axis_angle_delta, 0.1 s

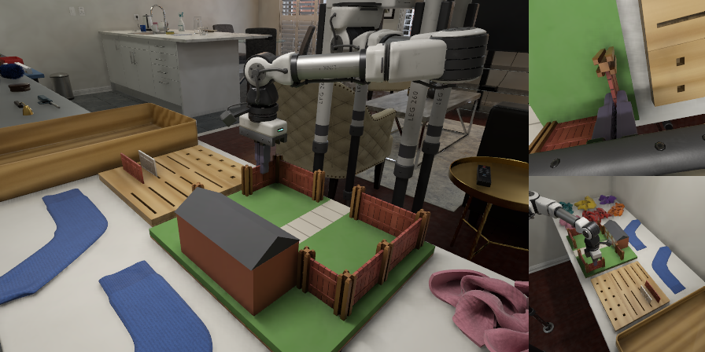R 601 -10 77, 0 -1 -100, -9 -100 1, 3. Base. Camera 1141 483 406, -67 -60 -43, -67 74 0

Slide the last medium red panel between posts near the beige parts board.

position: 0.0 0.0 0.0; gripper: 2.0
